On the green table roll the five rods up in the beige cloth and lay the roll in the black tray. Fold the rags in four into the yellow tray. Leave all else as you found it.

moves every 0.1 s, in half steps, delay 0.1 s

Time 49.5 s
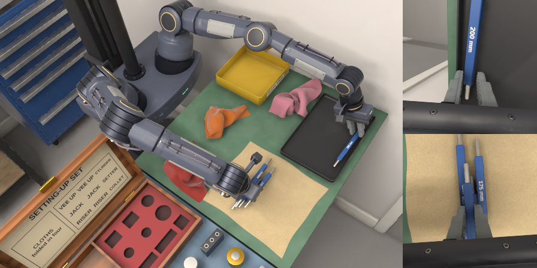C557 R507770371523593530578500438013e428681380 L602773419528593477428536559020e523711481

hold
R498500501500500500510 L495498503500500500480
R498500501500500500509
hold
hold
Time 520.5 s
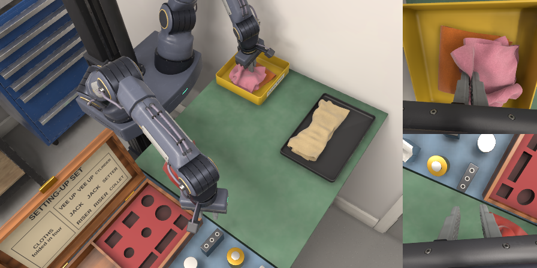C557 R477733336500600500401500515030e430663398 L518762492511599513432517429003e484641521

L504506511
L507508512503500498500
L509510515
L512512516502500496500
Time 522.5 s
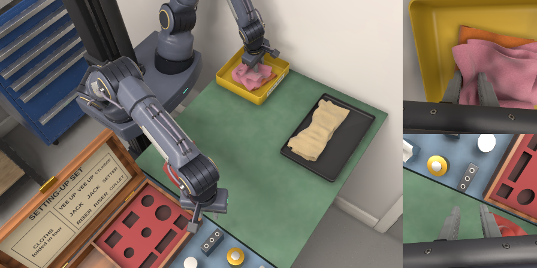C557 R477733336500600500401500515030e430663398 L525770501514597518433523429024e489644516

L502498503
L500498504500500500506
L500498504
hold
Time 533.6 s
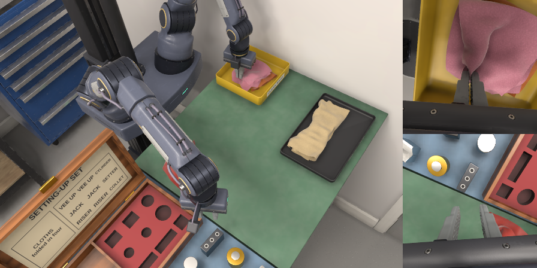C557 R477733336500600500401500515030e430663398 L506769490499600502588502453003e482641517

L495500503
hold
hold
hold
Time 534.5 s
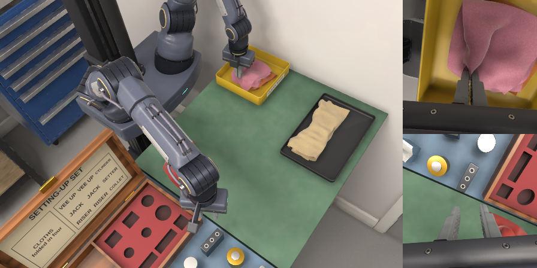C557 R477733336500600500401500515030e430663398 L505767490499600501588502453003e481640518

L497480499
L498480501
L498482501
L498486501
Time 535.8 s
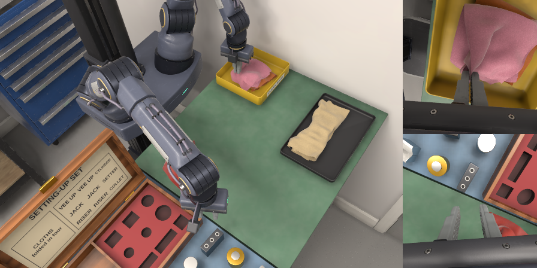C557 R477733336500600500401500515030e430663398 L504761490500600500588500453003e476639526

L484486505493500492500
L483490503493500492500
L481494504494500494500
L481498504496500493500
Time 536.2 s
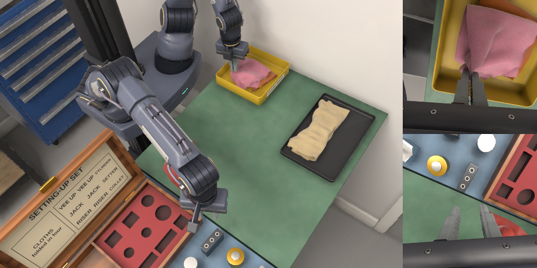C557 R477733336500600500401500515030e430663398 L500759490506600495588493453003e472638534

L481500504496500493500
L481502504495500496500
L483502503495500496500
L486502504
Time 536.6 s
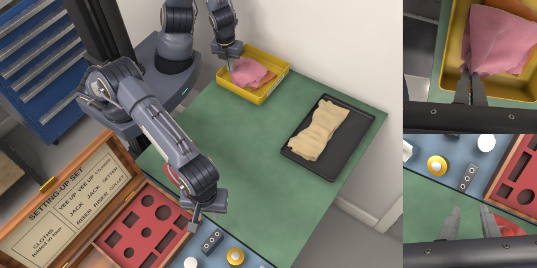C557 R477733336500600500401500515030e430663398 L497759491509599492588488453003e471638538

L490500503498500497500
hold
hold
hold
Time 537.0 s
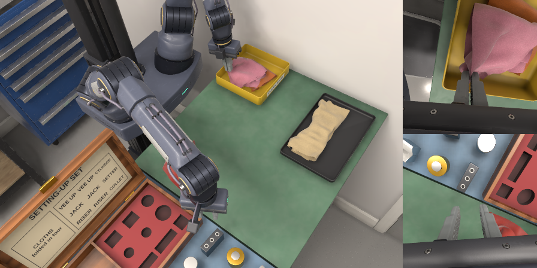C557 R477733336500600500401500515030e430663398 L496759491511599491587486453003e470638539

L501500502
L504500502501500502500
L507502500504500502500
L511502498505500504500
L512502497504502507500
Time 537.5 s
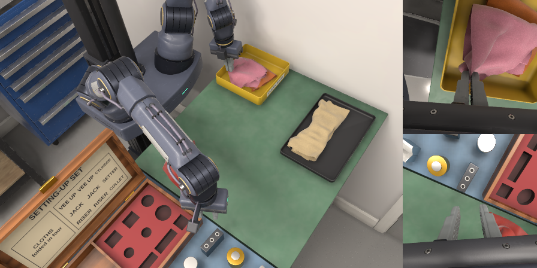C557 R477733336500600500401500515030e430663398 L498760491509599493588489453003e471638536

L513502499504500507500
L514504501506500506500
L516504500506500506500
L516504500503500505500
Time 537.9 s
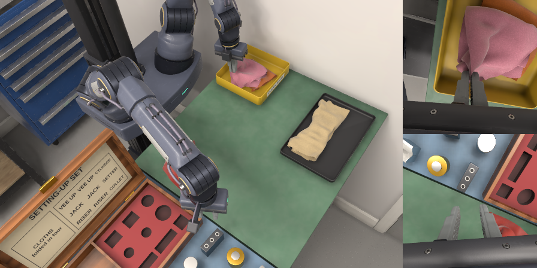C557 R477733336500600500401500515030e430663398 L501761491505600497588494452003e473638532

L516504500503500505500
L513504502
L512502500504500502500
L509502499
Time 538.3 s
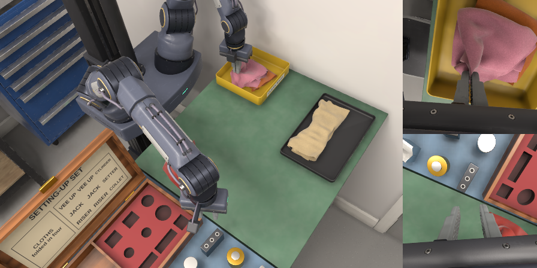C557 R477733336500600500401500515030e430663398 L504762490501600499588498452003e476638527

L506500499501500502500
L501500502
hold
hold
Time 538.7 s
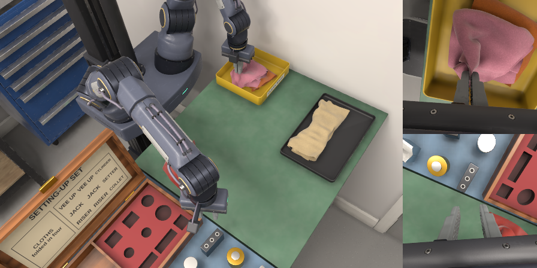C557 R477733336500600500401500515030e430663398 L505762490500600500588499452003e477639525

hold
L499494503
L501490502
L501482502
L501474502
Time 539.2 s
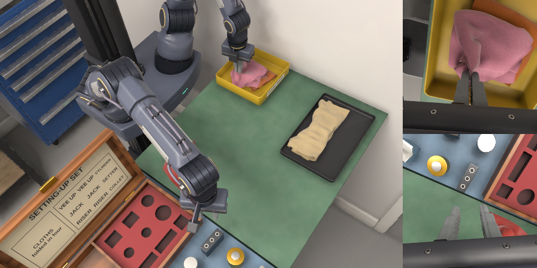C557 R477733336500600500401500515030e430663398 L505760490501600500588499452003e476638527

L502468503
L504468502
L504466502
L504466502
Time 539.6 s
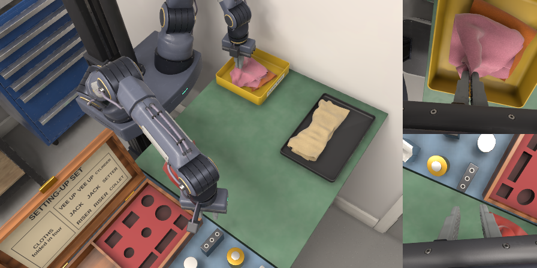C557 R477733336500600500401500515030e430663398 L506754491501600500588499452003e473638534

L505462501500502500500
L507460500
L509458499501504502500
L509456499
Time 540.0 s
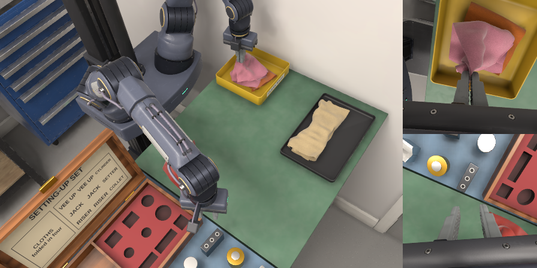C557 R477733336500600500401500515030e430663398 L508747490500600500587499451003e471639539

L511456498500504500500
L511454498
L511454498500504500500
L512456497500504500500
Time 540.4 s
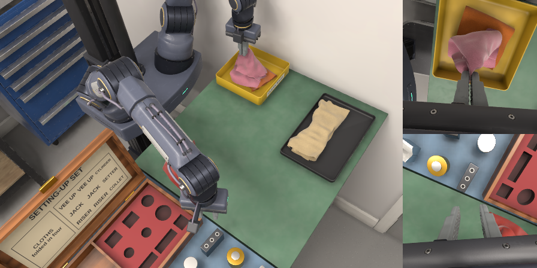C557 R477733336500600500401500515030e430663398 L510738490500600500586500449003e470639544

L512456497500506500500
L511456498
L509456499500504500500
L509460499
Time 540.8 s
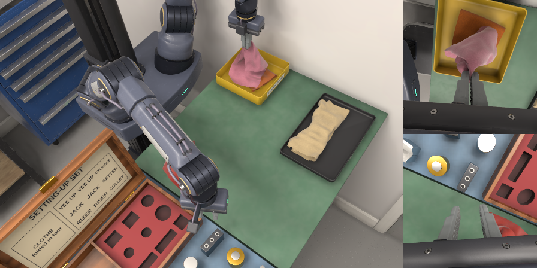C557 R477733336500600500401500515030e430663398 L513729489500600500585500447003e469640547

L506470499502504499500
L504480500
L502490499
hold
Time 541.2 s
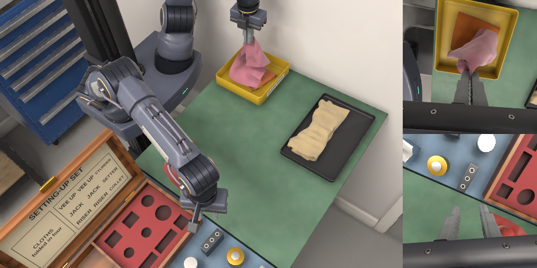C557 R477733336500600500401500515030e430663398 L514723489500600500583500445003e469640548

L498498501
hold
hold
hold
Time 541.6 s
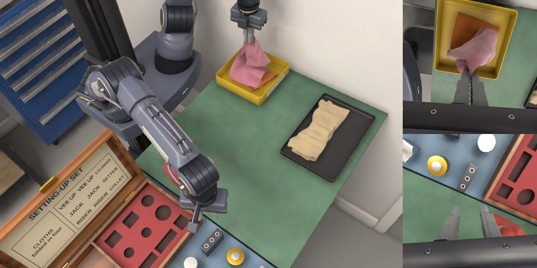C557 R477733336500600500401500515030e430663398 L514723489500600500583500445003e469640548

hold
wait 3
L499496498
L500492493
L502484487500502500500
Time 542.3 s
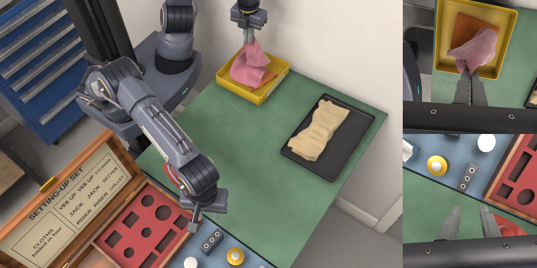C557 R477733336500600500401500515030e430663398 L514723488500600500583500445003e469640547

L503478482
L504472476498504501500
L505472474500504500500
L505470474500504500500
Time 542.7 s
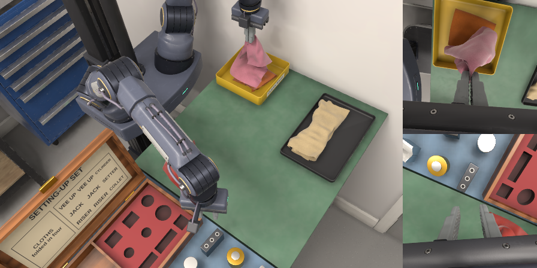C557 R477733336500600500401500515030e430663398 L515718484500600500582500443003e470639544

L505470474500504500500
L506472475
L506476480500502500500
L502482485499502498500
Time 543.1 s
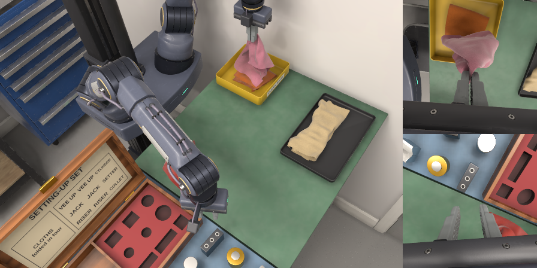C557 R477733336500600500401500515030e430663398 L517713479500600500581500442003e470639541

L501488490
L500492496
hold
hold
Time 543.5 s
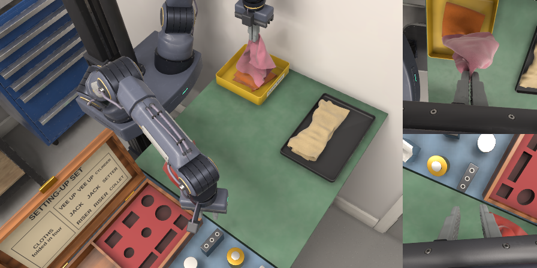C557 R477733336500600500401500515030e430663398 L518711477501600500581500441003e471638539

hold
hold
hold
hold
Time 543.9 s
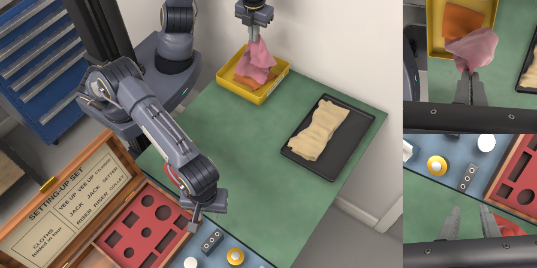C557 R477733336500600500401500515030e430663398 L518711477501600500581500441003e471638539

hold
hold
hold
hold
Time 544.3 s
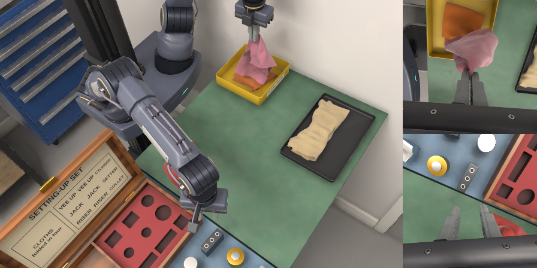C557 R477733336500600500401500515030e430663398 L518711477501600500581500441003e471638539

hold
hold
hold
hold
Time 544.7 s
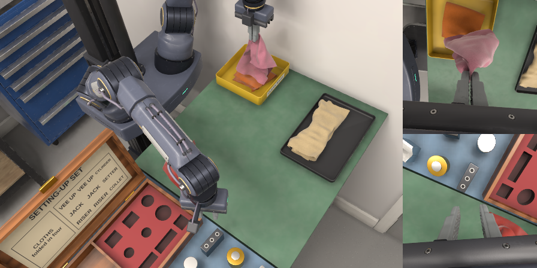C557 R477733336500600500401500515030e430663398 L518711477501600500581500441003e471638539

L499492498500502500500
L499484494499502498500
L502472487498502497500
L503460482497502495500
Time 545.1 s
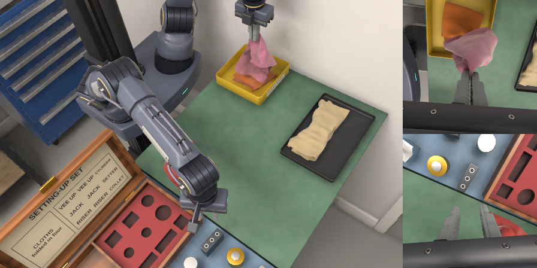C557 R477733336500600500401500515030e430663398 L518709476501600499580499440003e471638539

L503452477495502496500
L503450477495502496500
L503450475497502495500
L502450473497504495500
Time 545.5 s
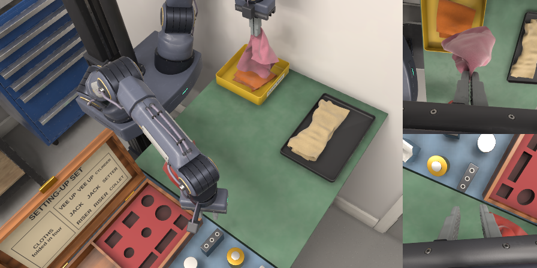C557 R477733336500600500401500515030e430663398 L519698470505600496579494439003e471638537

L503456466497502495500
L501464460495502496500
L498470450497502495500
L496476444497500495500e498496450
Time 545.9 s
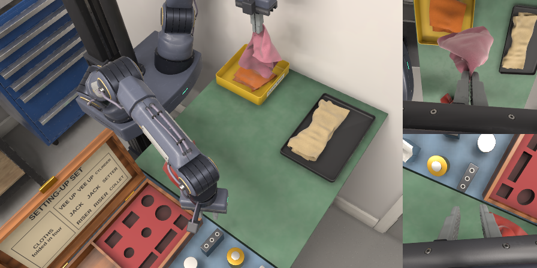C557 R477733336500600500401500515030e430663398 L519691463507600494578491438003e471638533

L496478439
L495480438496500498500
L496480439496500498500
L497482441498500497500
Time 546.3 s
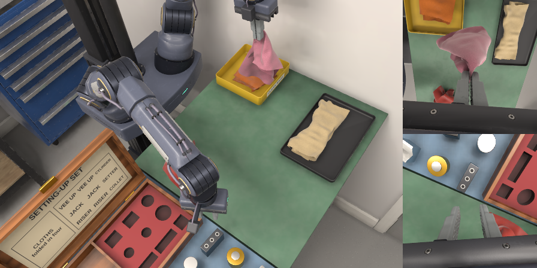C557 R477733336500600500401500515030e430663398 L519687450509599492578488438003e471637522

L496484444498500497500
L495488445
L495492445
L495494445
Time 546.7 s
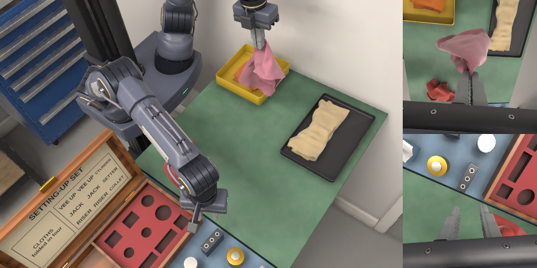C557 R477733336500600500401500515030e430663398 L518684437511599492578486439003e472639508

L496494447
L496492447
L496494451
L495494454
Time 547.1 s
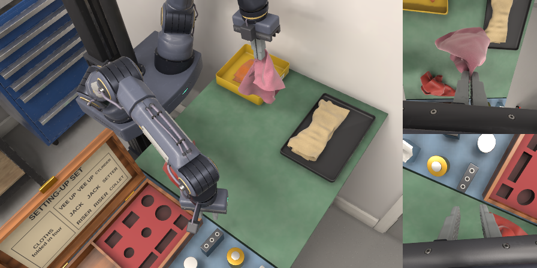C557 R477733336500600500401500515030e430663398 L517683426511599492578486439003e473642497

L497496464
L497496476
hold
hold
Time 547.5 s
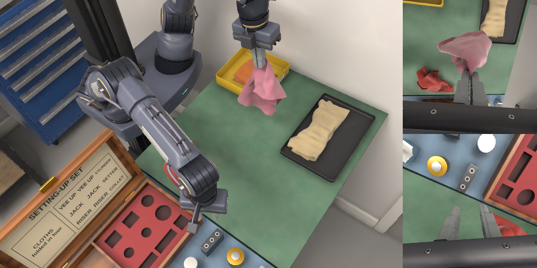C557 R477733336500600500401500515030e430662398 L517682420511599492578486439003e474644492

L499498503
hold
hold
hold
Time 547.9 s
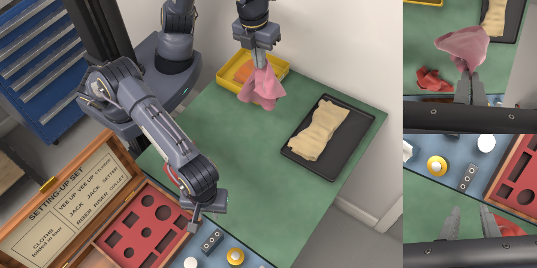C557 R477733336500600500401500515030e430662398 L517682420511599491578486439003e474645491

hold
hold
L499498505
hold
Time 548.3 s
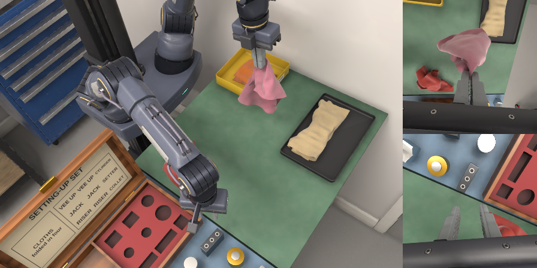C557 R477733336500600500401500515030e430663398 L517682420511599491578486439003e474645491

hold
hold
hold
hold
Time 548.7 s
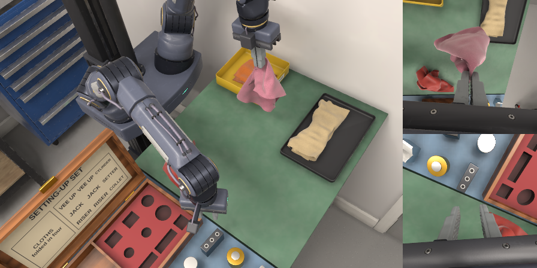C557 R477733336500600500401500515030e430663398 L517682420511599491578486439003e474645491

hold
hold
hold
hold
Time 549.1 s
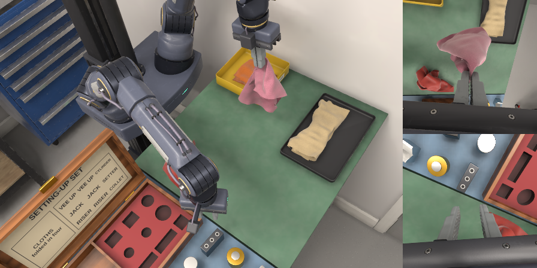C557 R477733336500600500401500515030e430663398 L517682420511599491578486439003e474645491

hold
hold
hold
hold
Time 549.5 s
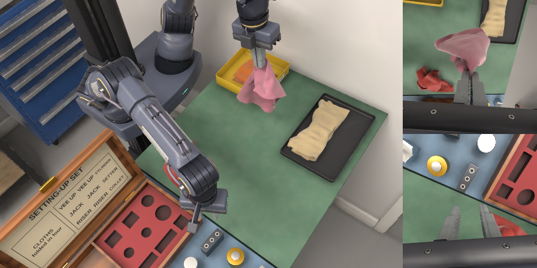C557 R477733336500600500401500515030e430663398 L517682420511599491578486439003e474645491

hold
hold
hold
hold
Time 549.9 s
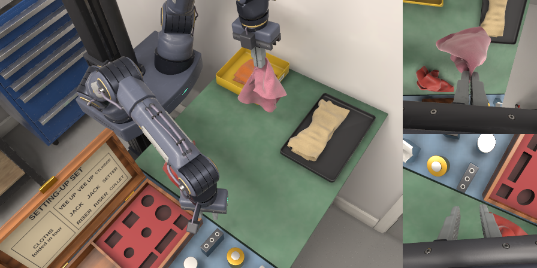C557 R477733336500600500401500515030e430663398 L517682420511599491578486439003e474645491

hold
hold
hold
hold
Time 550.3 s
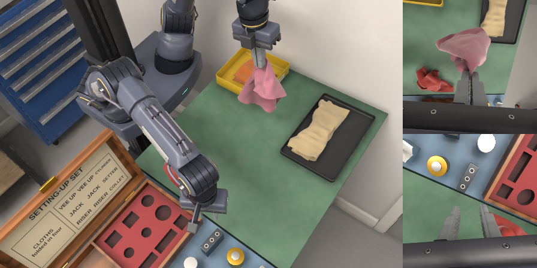C557 R477733336500600500401500515030e430663398 L517682420511599491578486439003e474645491

hold
hold
R502496508503502498500 L501500502500496500500
R506490517509504495500 L505500501498490501500
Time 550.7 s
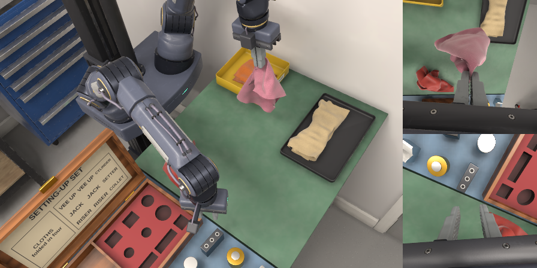C557 R477733336500600501401500515030e430663398 L517682420511599492578486439003e474645491

R510484529514508492500 L509500499497482502500
R513478537519512489500 L511498498497476502500
R517476544524512486500 L512498497497472502500
R519474547527514486500 L514498496497468502500
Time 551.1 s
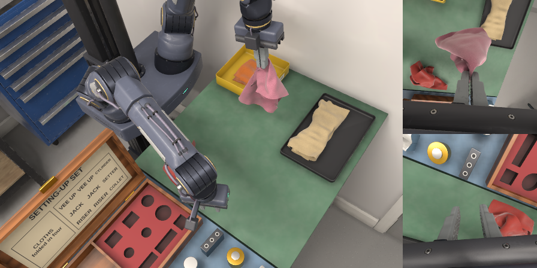C557 R480730342507599511402504521030e428662397 L519682419511599491586486450003e474645490

R520474549527514486500 L514500496497466502500
R519474547527514486500 L514500496497468502500
R519474547528514485500 L512498497497470502500
R520474549528514485500 L511498498497474502500
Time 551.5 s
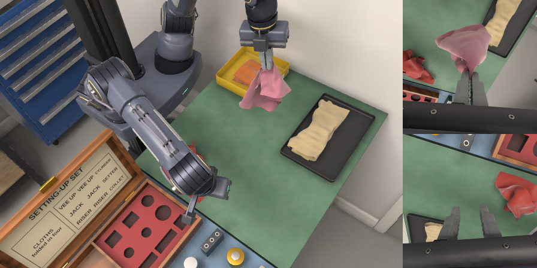C557 R484724352520593530406509533030e424660396 L522682418511599492596487474003e476648486

R520474549527514486500 L507500500498482501500
R520474549527516486500e489490504 L504498502498490501500
R520474549526514484500
R518476550526514484494
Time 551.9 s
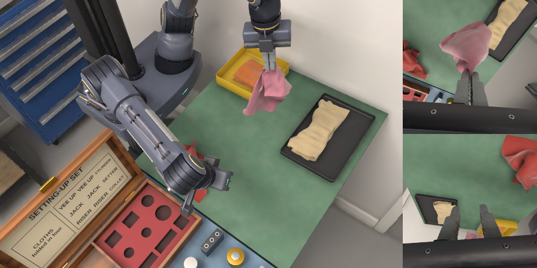C557 R489720361533584544411511545030e421658397 L523682417511599492598488483003e477649485

R518478550528512485500
R517480551528510485500
R518484552527510483500
R516484553527508483500
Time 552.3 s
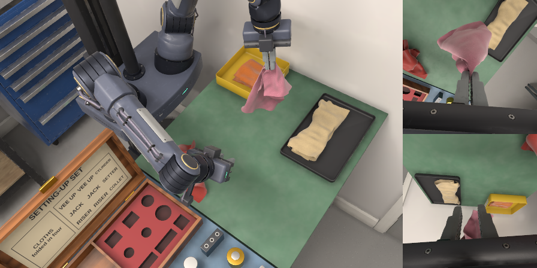C557 R492716370544572555416511553024e418656397 L524682417511599491598488482003e476649485

R516486553527508483500
R516486553527508483500 L499500503
R516488553528506485500
R516486553530506484500
